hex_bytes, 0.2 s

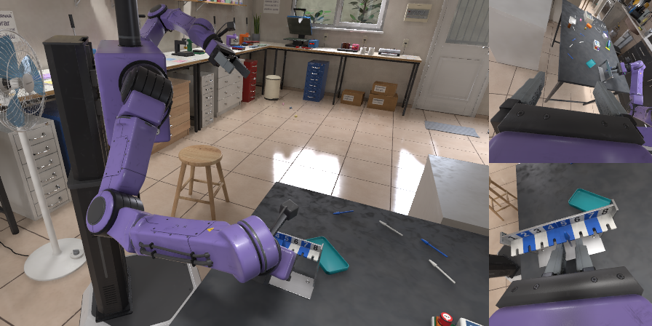R 94 451 468, 36 70 62, 87 0 -50, 22. L -12 180 1054, 66 50 -57, -50 -27 -82, 94. Camera 513, 2 44 90, 100 -5 0

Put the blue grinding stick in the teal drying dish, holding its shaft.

800800800800800800C42800800800800800800000
